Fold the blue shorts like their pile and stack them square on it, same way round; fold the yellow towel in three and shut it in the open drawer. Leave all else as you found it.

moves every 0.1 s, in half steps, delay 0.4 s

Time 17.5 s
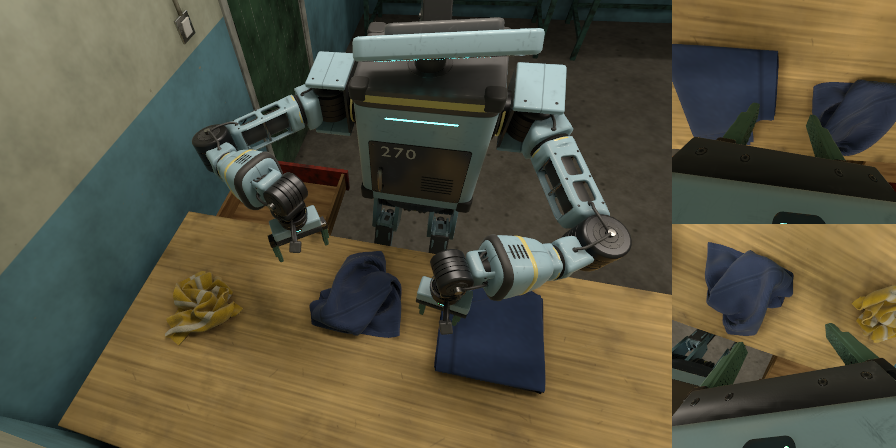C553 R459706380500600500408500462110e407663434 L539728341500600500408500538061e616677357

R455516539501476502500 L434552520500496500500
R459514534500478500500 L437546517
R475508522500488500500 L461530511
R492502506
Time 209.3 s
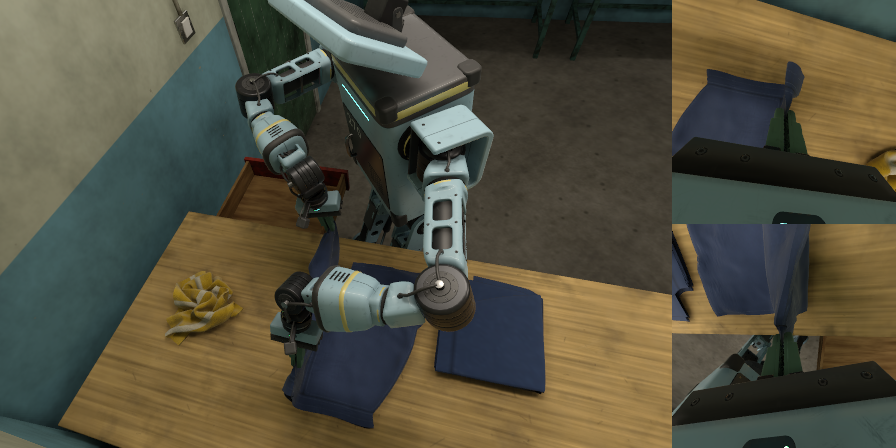C553 R476718404517599498402517509003e430654473 L455734316488590459404500527004e533662323

hold
R497498499 L497498499
R497496499
hold
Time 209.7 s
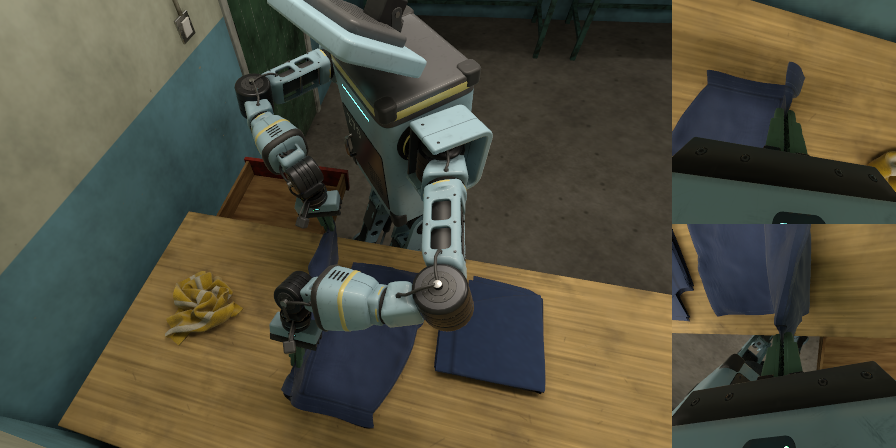C553 R475718404517599498402517509003e430654473 L455734317489590458404500527004e533662323

hold
hold
hold
hold
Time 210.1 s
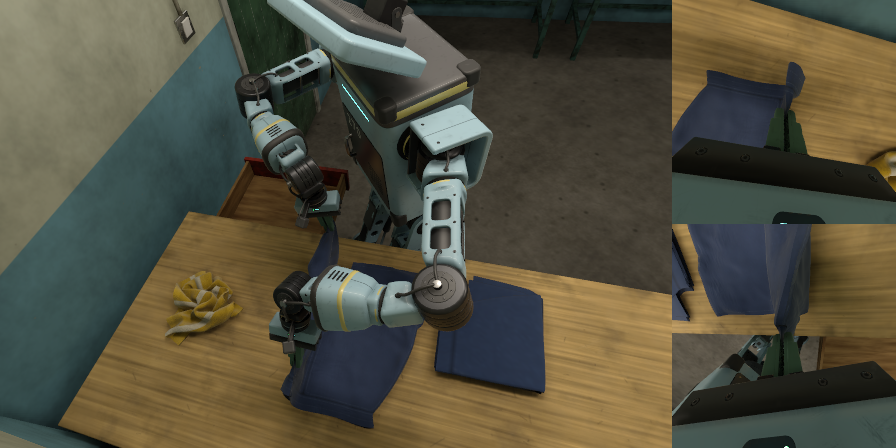C553 R475717404517599498402517509003e430654473 L454734316489590458404500527004e533662323

hold
hold
hold
hold
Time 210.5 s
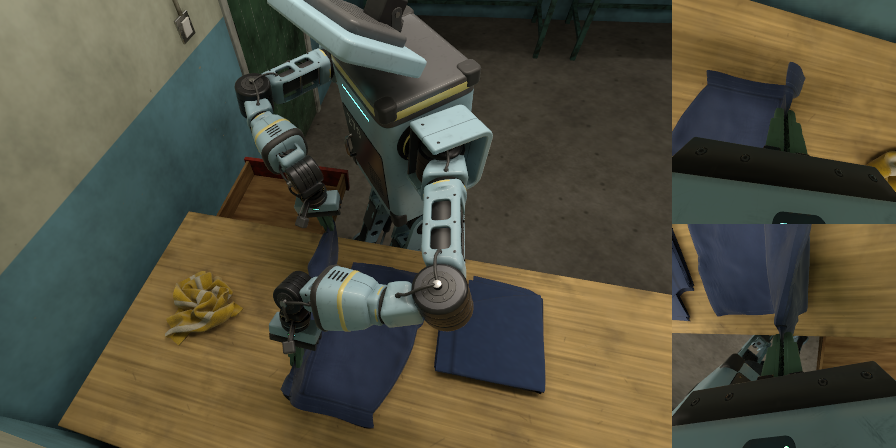C553 R475717404517599498402517509003e430654473 L454734316489590458404500527004e533662323

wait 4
R498500501 L498500501
R496500502 L495500503 B500501501
R496500505500502500500 L491500505 B500501503
R494500505 L488500506500502500500 B499501506
R491500509500502500500 L482500509500504500500 B499502508
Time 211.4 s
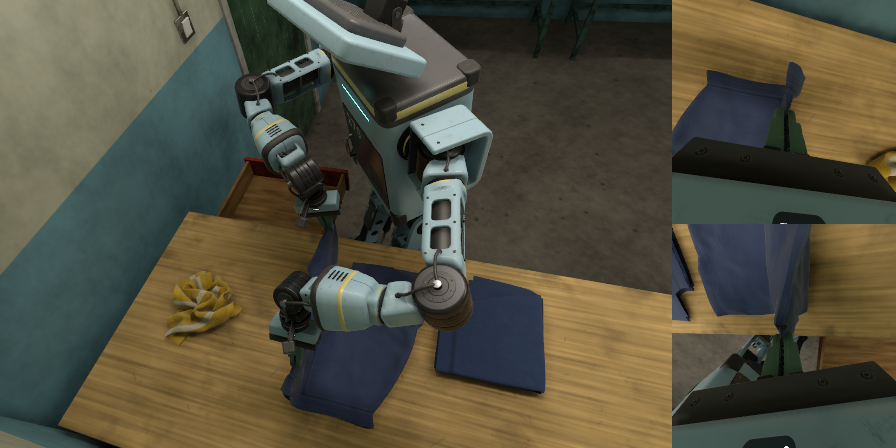C553 R475717404517599498402517509003e430654473 L454734316489590458404500527004e533662323

R489500513500504500500 L478498514500504500500 B499503509
R486500512500506500500 L474500515500504500500 B499504510
R484500513502506499500 L468500516500504500500 B498504512
R483500515502504499500 L464500518500506500500e465494507 B498504514
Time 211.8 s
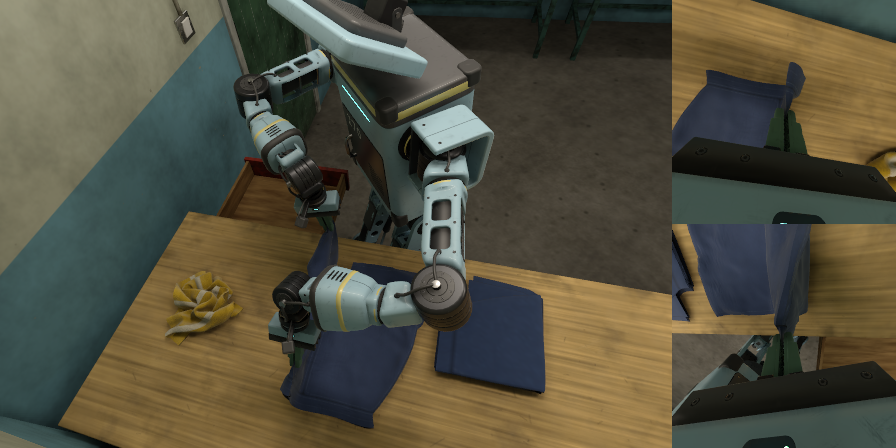C553 R475717404517599498402517509003e429654473 L454734317489590458404500527004e532662323

R482498518500506500500 L462498522500506500500 B498504515
R479498520500506500500 L459498525500506500500 B498505516
R474500520500506500500 L456500527498508501500 B498506517
R477500521500508500500 L453500526498508501500 B498506519
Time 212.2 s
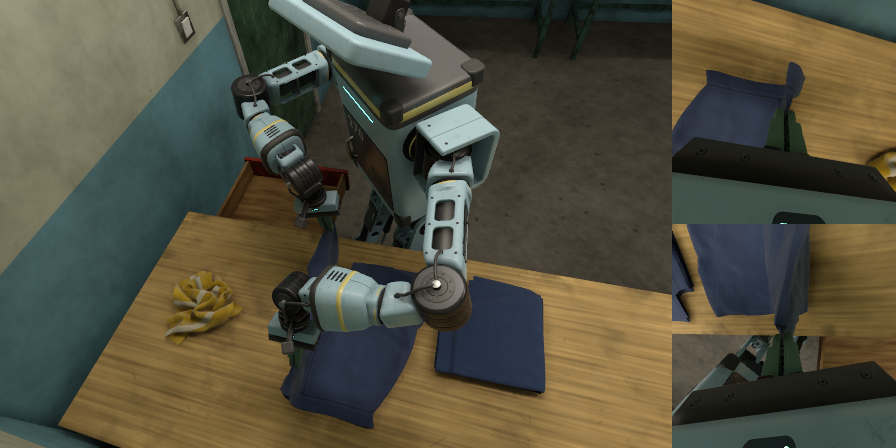C553 R475717404517599498402517510003e428654472 L454734316489590458404500526004e532662324

R475500522500508500500 L451500527500508500500 B497506520
R474500524500508500500 L448498531500508500500 B497506521
R473500527500508500500 L447498532500510500500 B497506521
R471500526500508500500e482490534 L445500533500510500500e449498519 B497507522
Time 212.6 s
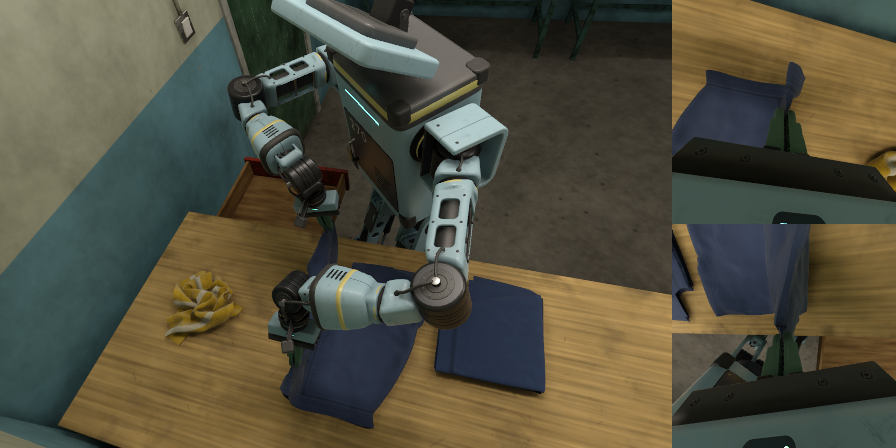C553 R474717404517599498402517510003e425654471 L454734317489590458404500527004e532662324

R470500524502510499500 L443500534500508500500e447496520 B497507523
R471498526502510499500 L440498533498508501500e447500520 B497507524
R470500529500510500500 L441502535500510500500e447504520 B497507524
R469500527500510500500 L440498536500510500500e448504522 B497508524
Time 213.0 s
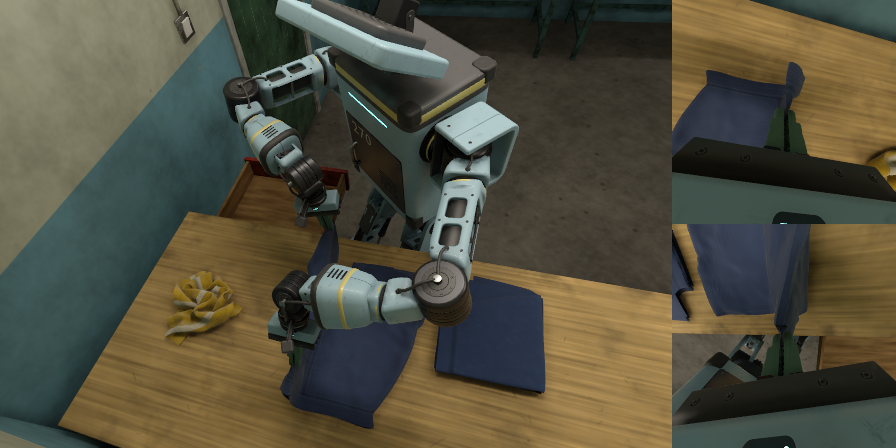C553 R475717405517599498402517509003e423654469 L454733317489590458404501527004e533663326

R469498527500508500500 L440496536499510503500e449502524 B497508524
R471500526500508500500 L441502535498510501500 B497507523
R471500526500510500500 L441500535500510500500 B497507523
R470500529500510500500 L441498535500510500500 B497507523
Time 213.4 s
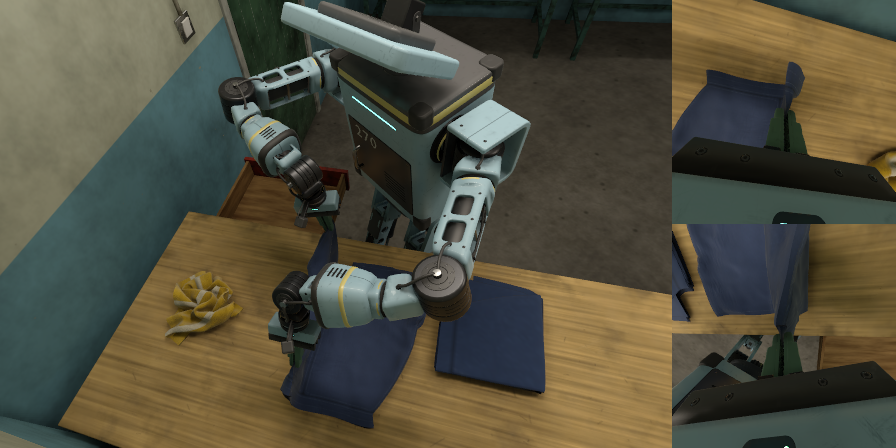C553 R475717404517598498402517510003e420653467 L454734317489590458404501527004e533663329

R471498526500508500500 L445498533500508500500 B497507523
R474500524500508500500 L447500532500508500500 B497507522
R474500524500508500500 L448500531498508501500 B497507521
R473500523500508500500 L449500528498508501500e457500526 B497506520
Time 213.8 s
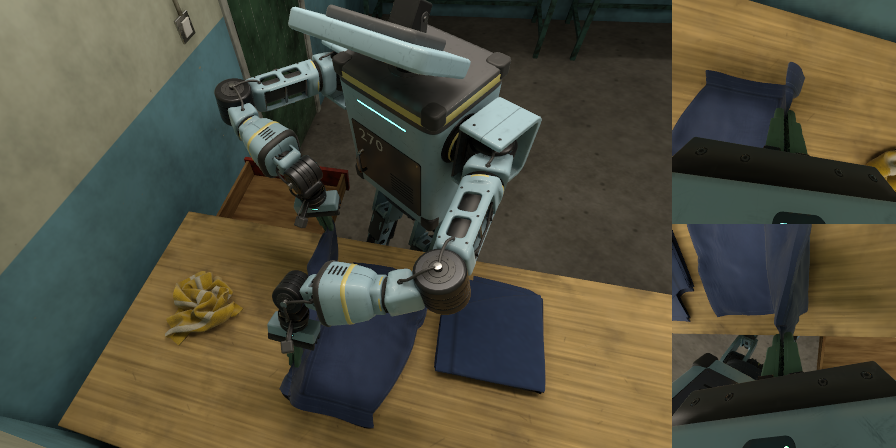C553 R474717404517598498402517510003e418652465 L454733317488590458404500527004e534664333

R475500522500508500500 L453498526500508500500e460498527 B498505519
R477500521500508500500 L455498526500508500500e462502526 B498505518
R478498518500506500500 L458500524500508500500e465504525 B498505517
R481500516502506499500 L463502524500506500500e467504524 B498505515
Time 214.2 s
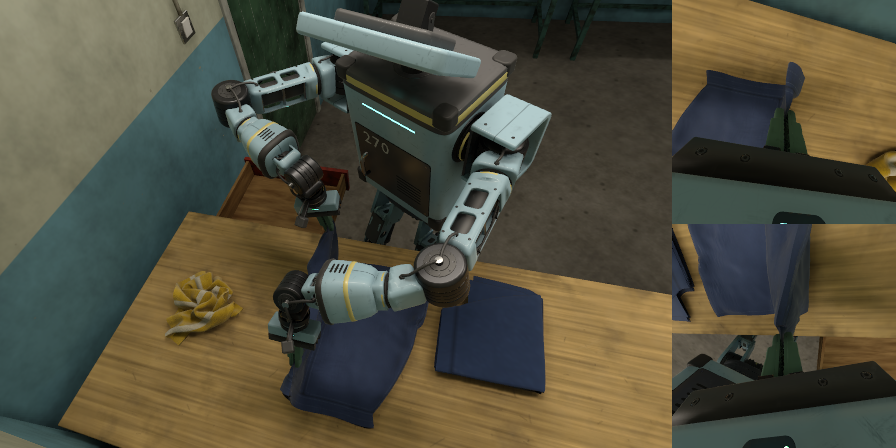C553 R475717404517598498402517510003e416652464 L454733317489590458404500527004e535666337

R483500515 L465498520498504501500 B498505514
R483500515500504500500 L469498518498506501500 B498504513
R487500514500506500500 L474500515 B499503511
R489500510 L477500512500504500500 B499503509
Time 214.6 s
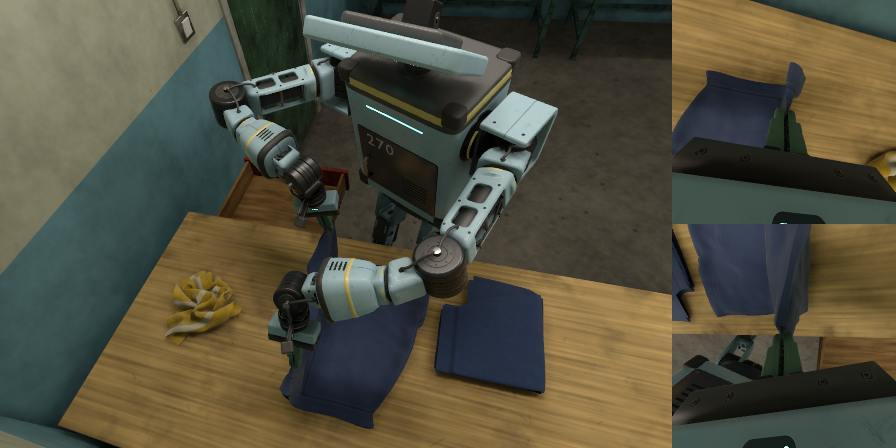C553 R475717404517598498402517510003e415652463 L454734316489590458404501527004e535666341

R490500507500502500500 L480502510 B499502507
R492500506500502500500 L488500506500502500500 B499502506
R496500506 L490498507 B500501504
R497500504
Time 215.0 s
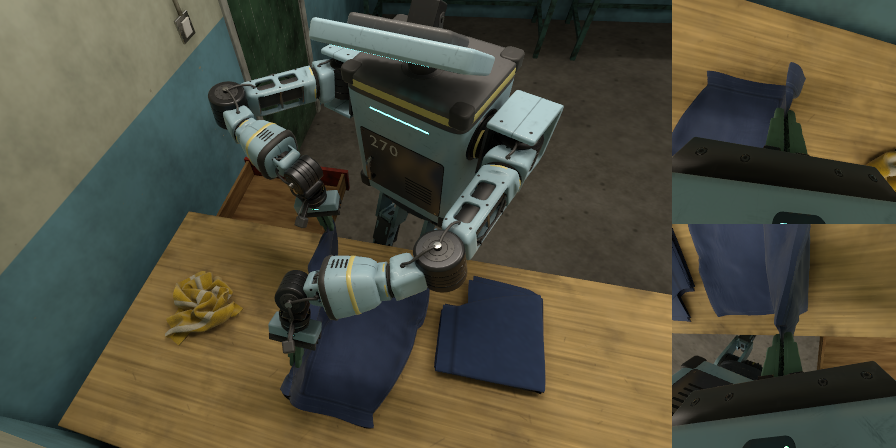C553 R475717404517598498402517510003e415652462 L454733316489590458404500527004e536667345

R498500501 L497502499
hold
hold
hold
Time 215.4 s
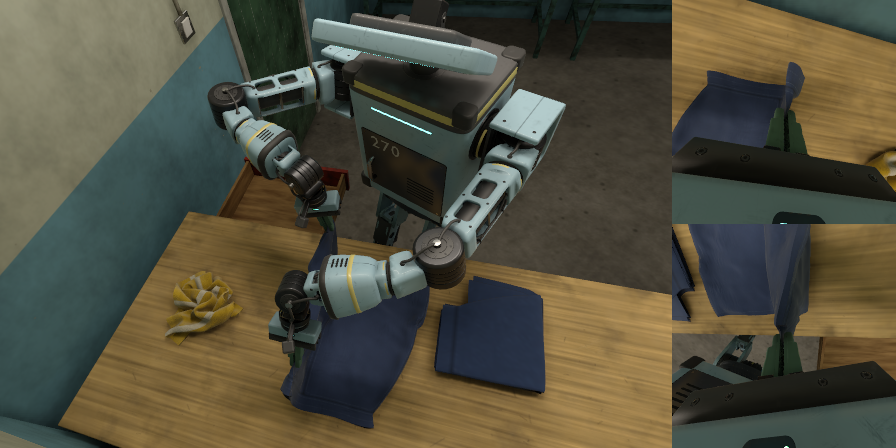C553 R475717404517599498402517509003e414652462 L454733316489590458404500527004e535667347

R500500500 L500500500
hold
hold
hold
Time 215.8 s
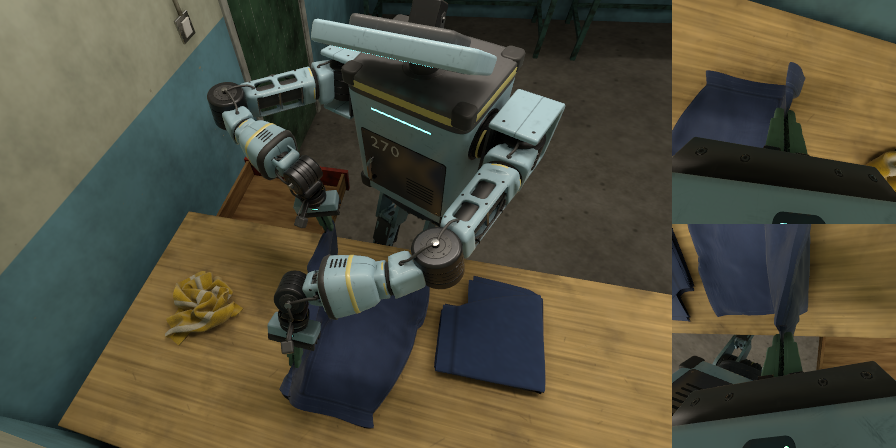C553 R475717404517598498402517509003e414652462 L454733316489590458404500527004e535667347

hold
hold
hold
hold
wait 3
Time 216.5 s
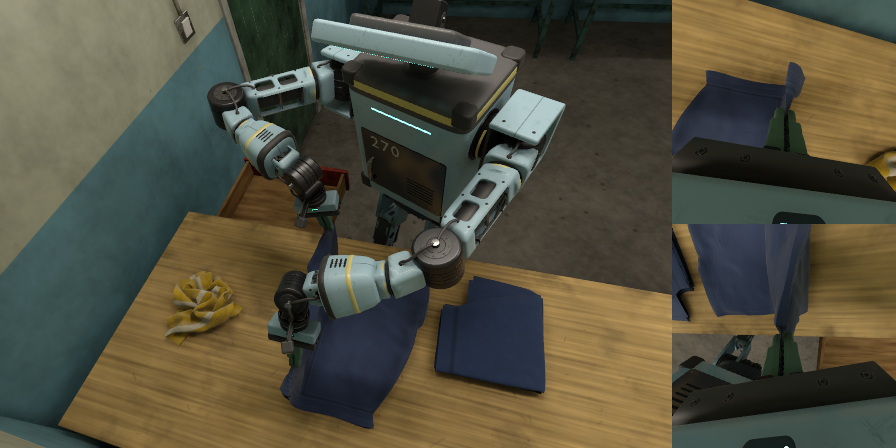C553 R475717404517598498402517509003e414652462 L454734316489590458404500527004e535667347

R526500493 L518496495
R552504487499498498500 L536500491498500501500
R564510485499496498500 L543506487
R564512485 L541510488
R560510485501498497500 L539508489
R560510485 L540508491
R561510487498498496500 L540510491
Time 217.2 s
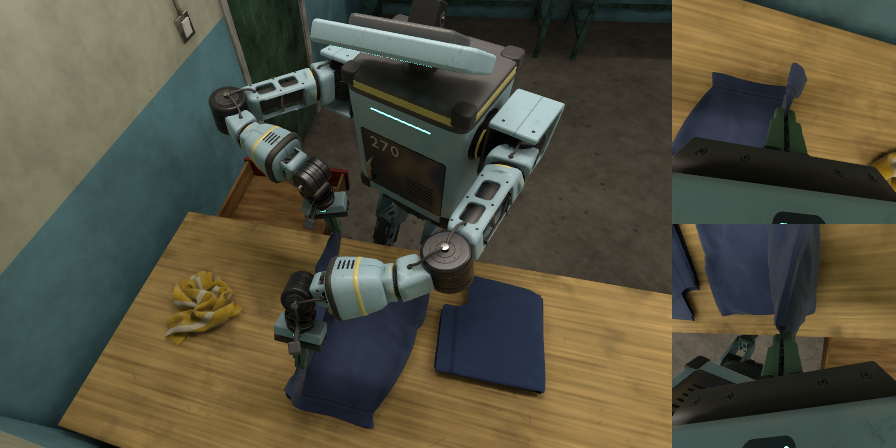C553 R482718402518598498402518508003e416653458 L459734315488590457404500527004e539667344

R560512485498496496500e534504456 L539510489
R554520486 L537516490
R548530489501500497500 L533522490e529502487
R546534490 L531526491e526504489
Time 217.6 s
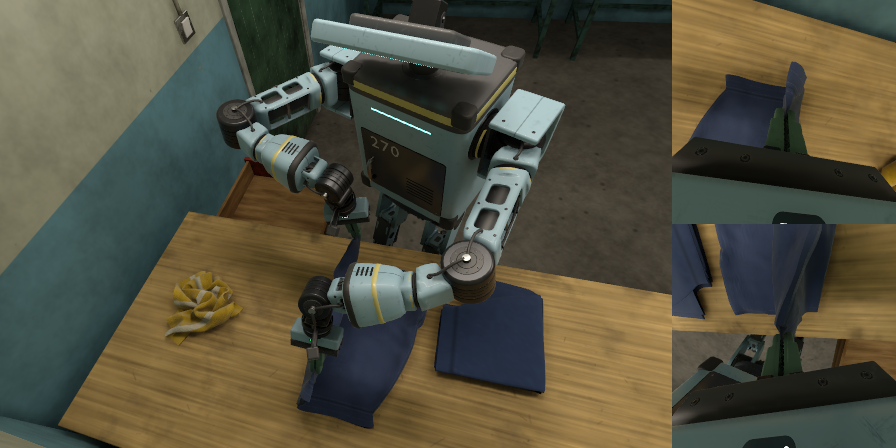C553 R496721399519598498402519507003e422655446 L468736313488590457404500527004e548667338

R546534490499500498500 L531524491e528506488
R546532490499500498500 L533522490e529508490
R546534490500500496500 L534526492e528510493
R545532488 L531524491e528508493
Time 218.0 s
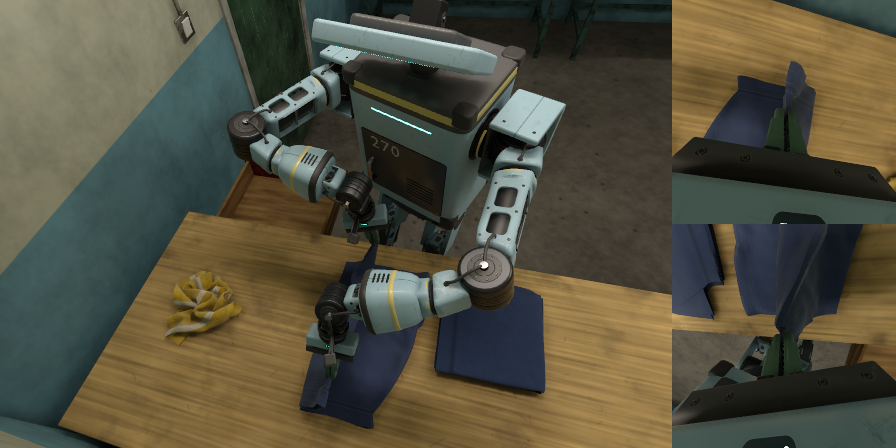C553 R507726396521598499402521506003e430657437 L476740311488590457404500527004e555668335

R545534491 L531526491e526510493
R540538491500502500500 L528528493e522510495
R536538491499504503500 L523524493501498502500
R532542493500504504500 L521528496503500501500
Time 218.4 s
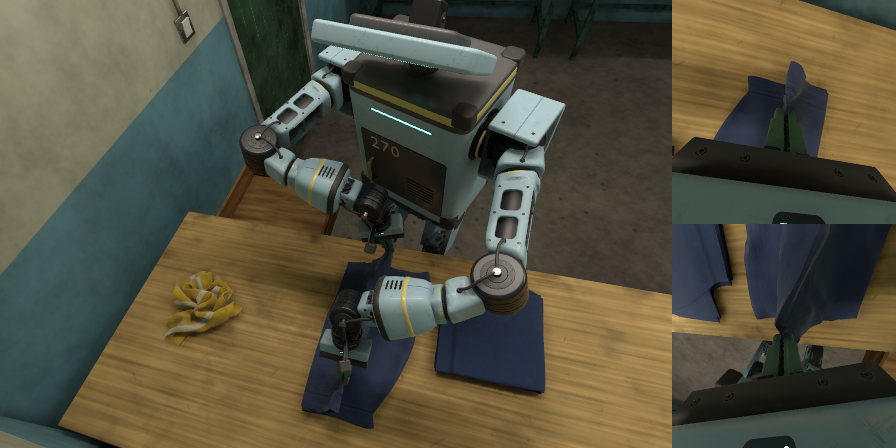C553 R518733394523597498403523506003e437663430 L483745309488590457404500527004e561670333

R532542493500504504500 L520528494502500499500
R532542493500504504500 L521528494502500499500
R532542493500504504500 L521528494502500499500
R533542494500504504500 L521528494502500499500
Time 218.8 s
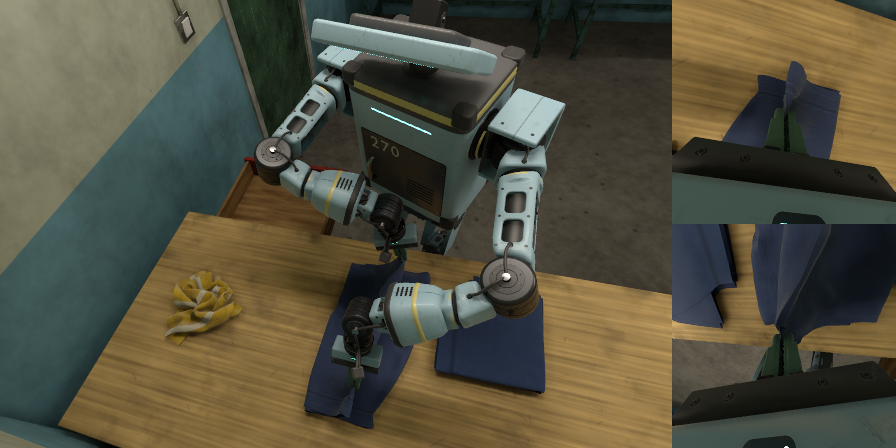C553 R526742392522598498403522508003e445669424 L489751307488590458404499526004e566672332

R531540495500504504500 L520526494502500499500
R524536494 L514524497
R514530497 L508520498
R511530499 L505518497
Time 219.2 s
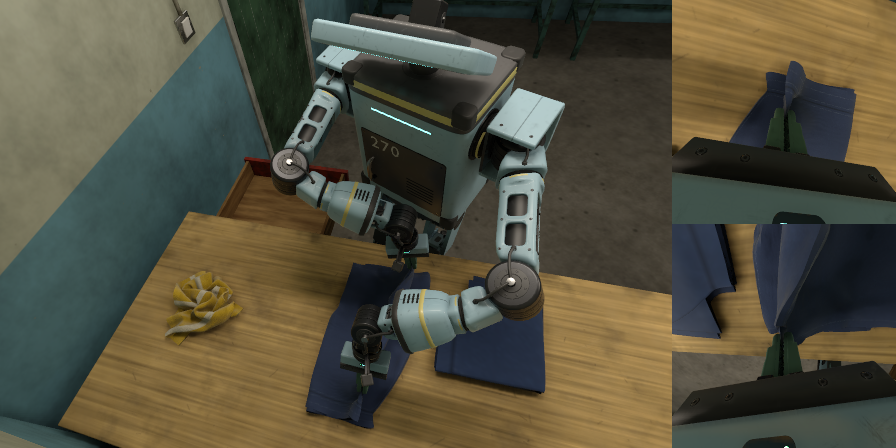C553 R534753390518598498402518511003e456676419 L494758306489591460404500526004e570676331

R510530497 L505518497
R511530499e515512499 L505518497
R510528497 L505518497
R511528499 L505518497
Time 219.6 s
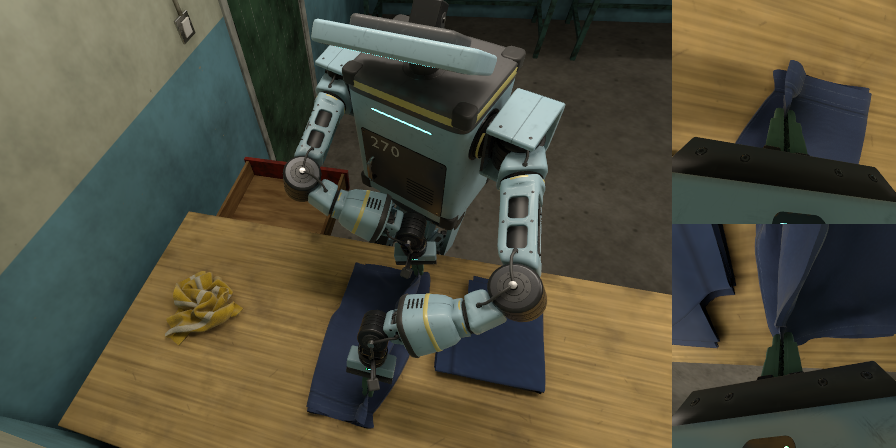C553 R538759389516599497402517512003e461680418 L496762306489591460404500527004e571678332

R511528499e512530505 L506518499
R505516497e505524506 L504510500
hold
R500500500
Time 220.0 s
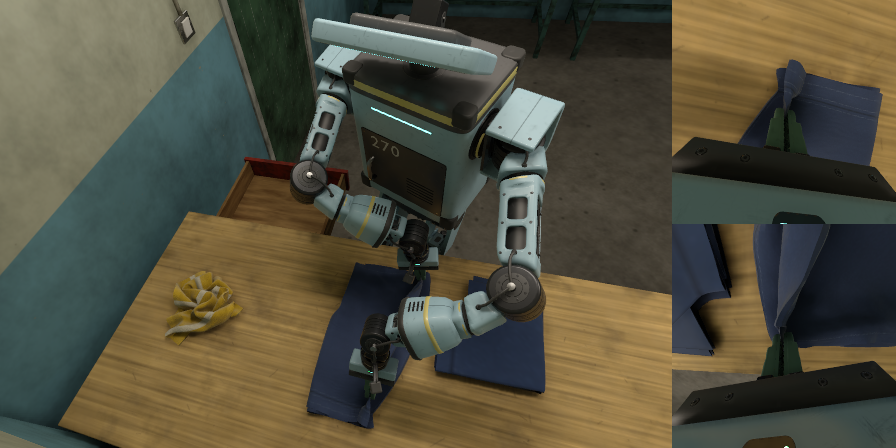C553 R541767388516599498402517512003e465684418 L498767305489591460404500527004e572680332

hold
hold
hold
hold
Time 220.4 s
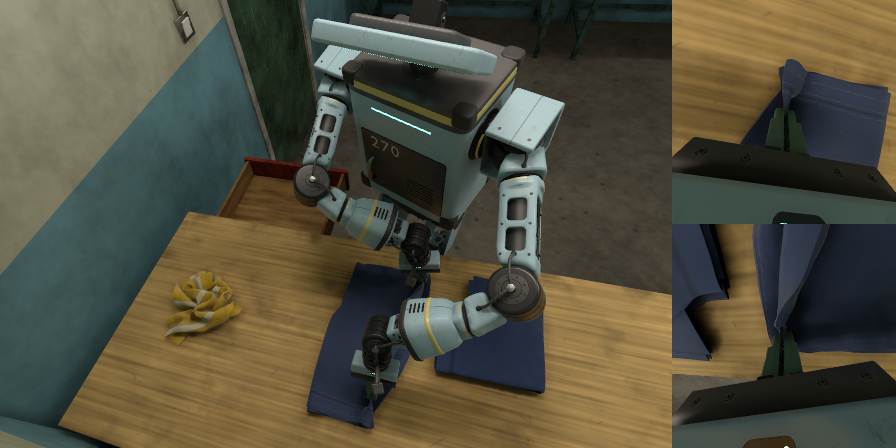C553 R542769388517599497402517512003e466687419 L499768305489591460404500527004e572681332

hold
L500500500
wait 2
R501504502 L500506500
R501508502501502497500 L500510500e494500501
R503510501 L500512500502500499500
R502508499502500499510 L500508500502500499510
R504504500500500500506 L502506499500500500506
R504500500500500500505 L505502497500500500509
R506498499
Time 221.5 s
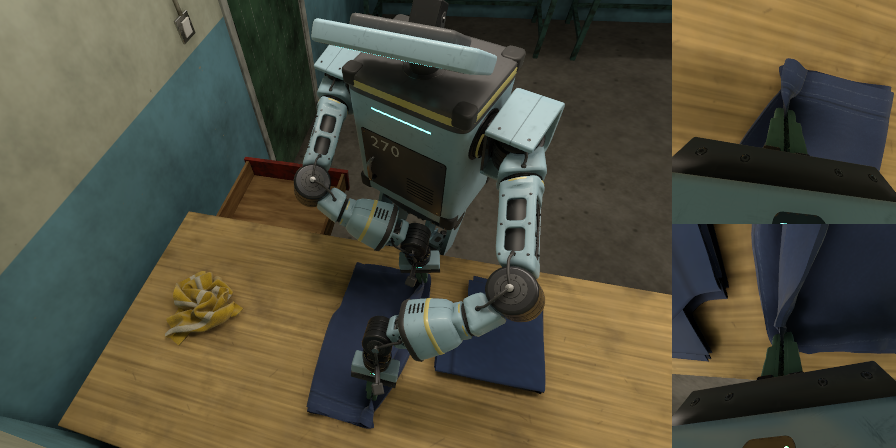C553 R542770388517598497402517513003e466688419 L499770305489591460404500527004e571681333

R505498497500500500516e504512503 L506498499500500500515
R505498497 L506498499
R504500498500500500508 L505498497500500500523
R505498497 L505498497
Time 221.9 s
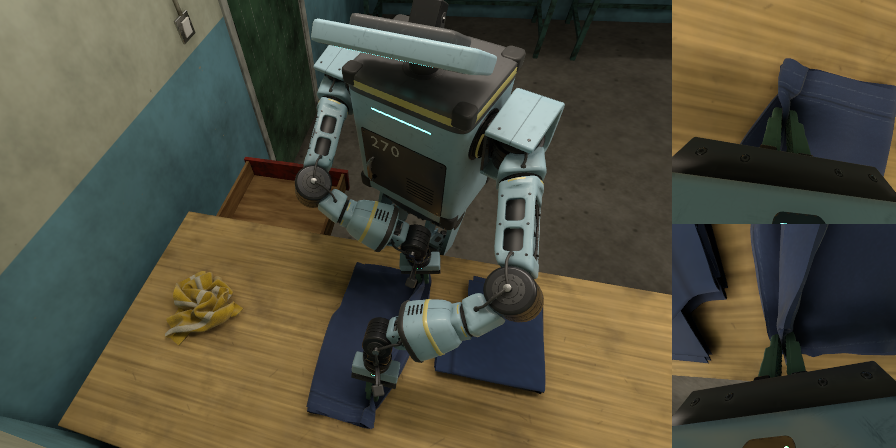C553 R543771388518598498402518513014e467689419 L500771305490591461404500526009e571682333

R506498499500500500508 L506500499500500500508
R506498499 L506500499
R506496499 L506498499
R505484497 L508486498
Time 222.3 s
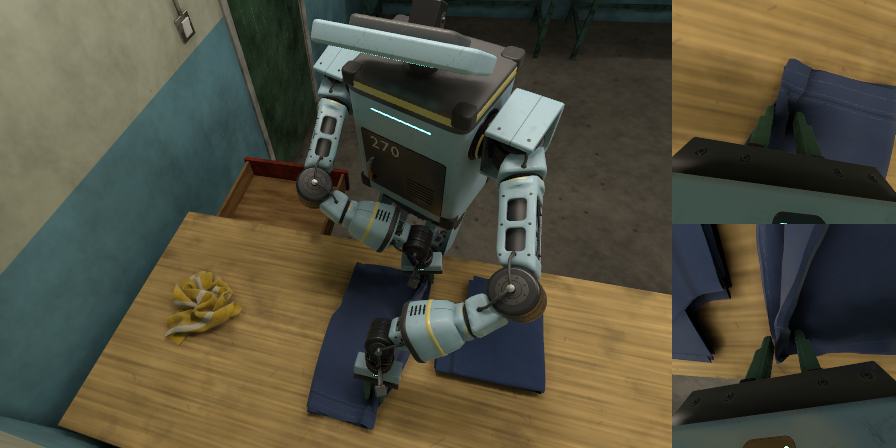C553 R544770388518598498402518513032e467691419 L500770304489591461404500527032e572681332

R505470497 L510472497
R505464497 L511466499
R504466498 L513468498
R504466498 L513468498
